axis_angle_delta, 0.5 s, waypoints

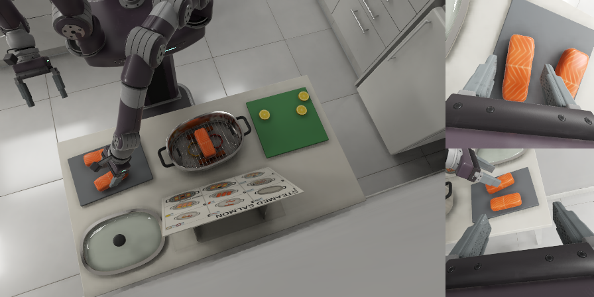R 211 -359 221, 80 0 -60, -4 -100 -5, 94. L 469 -268 69, 13 -52 -85, -97 -23 0, 67. Base. Camera 818 -42 1128, -28 16 -95, 35 94 6

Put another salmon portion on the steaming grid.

right position: 0.0 0.0 0.0
left position: 0.0 -0.2 -3.1
base: 0.0 0.0 0.0
